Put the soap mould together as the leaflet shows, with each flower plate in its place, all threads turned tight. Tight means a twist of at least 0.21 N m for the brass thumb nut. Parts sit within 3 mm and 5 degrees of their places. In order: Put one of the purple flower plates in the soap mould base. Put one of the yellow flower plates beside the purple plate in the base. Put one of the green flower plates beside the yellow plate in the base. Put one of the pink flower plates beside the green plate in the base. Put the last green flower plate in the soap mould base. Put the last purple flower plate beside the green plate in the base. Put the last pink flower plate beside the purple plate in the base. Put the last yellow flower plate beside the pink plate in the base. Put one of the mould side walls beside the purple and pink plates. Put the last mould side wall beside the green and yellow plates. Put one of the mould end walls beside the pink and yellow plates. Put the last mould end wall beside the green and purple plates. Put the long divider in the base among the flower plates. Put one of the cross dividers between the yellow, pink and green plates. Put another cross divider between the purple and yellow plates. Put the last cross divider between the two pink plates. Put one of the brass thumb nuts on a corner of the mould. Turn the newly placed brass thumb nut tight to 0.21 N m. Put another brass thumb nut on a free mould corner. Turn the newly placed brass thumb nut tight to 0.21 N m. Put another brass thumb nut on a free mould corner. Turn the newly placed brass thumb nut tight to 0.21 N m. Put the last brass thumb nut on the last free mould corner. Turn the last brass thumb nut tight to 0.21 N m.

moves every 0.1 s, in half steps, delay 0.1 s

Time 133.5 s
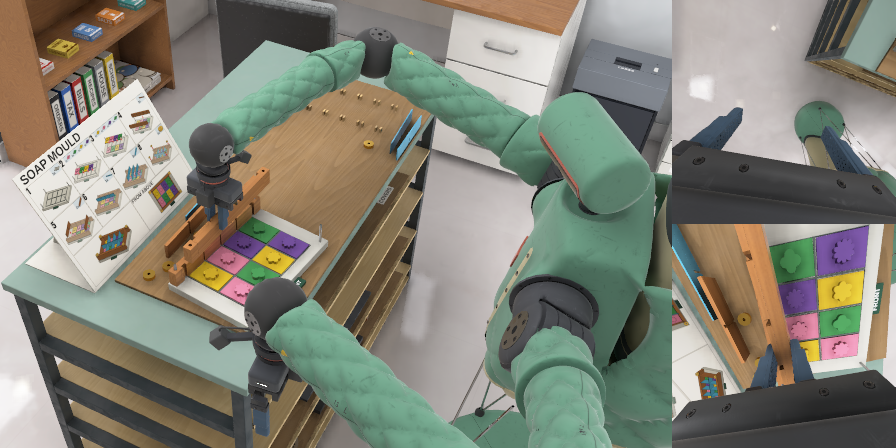C543 R452793553500600502588501452019e536736647 L489760422500600500532500595110e580705333

R608498411500506498500
R604498415500504498500
R594498426500504498500
R575498441500504498500
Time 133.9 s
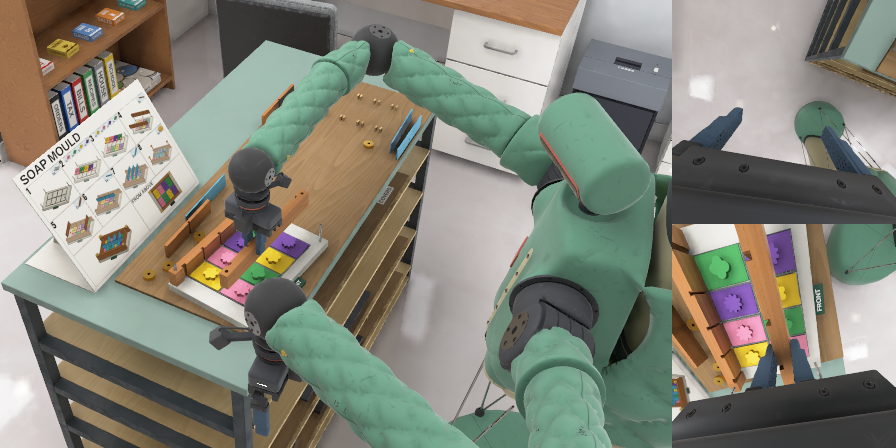C543 R473793536501600502586500449019e535732645 L489760422500600500532500595110e580705333

R548498464
R523500485
R508508496500500500500
R504514500
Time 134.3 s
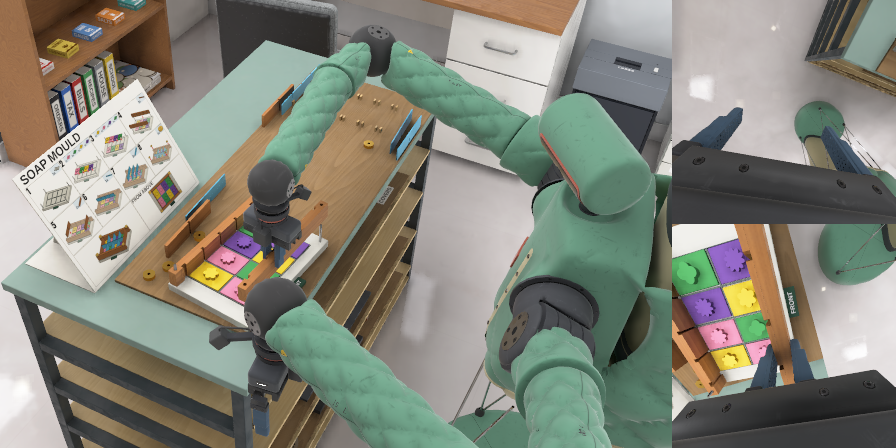C543 R481794529501600502585500447019e534732643 L489760422500600500532500595110e580705333

hold
hold
R502496500
hold
hold
